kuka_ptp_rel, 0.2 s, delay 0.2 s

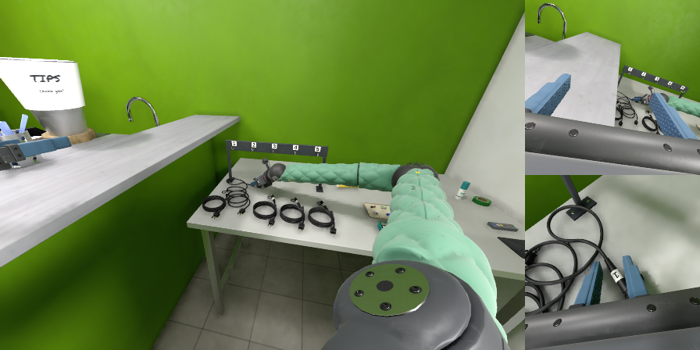R joints 50 84 -62 101 -123 29 34, 800 -684 28, 80 -1 -60, -1 -100 0, 29. L joints 119 52 -103 131 21 -24 -85, 677 -3 431, 60 -80 -7, -79 -60 9, 110. Torso joints 572. Camera 125 -68 541, 63 -63 -45, -70 -71 0

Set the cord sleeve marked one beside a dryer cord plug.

R: PTP_REL {A1 3.06, A2 0.06, A3 -3.80, A4 -0.04, A5 -0.74, A6 -0.62, A7 1.03}
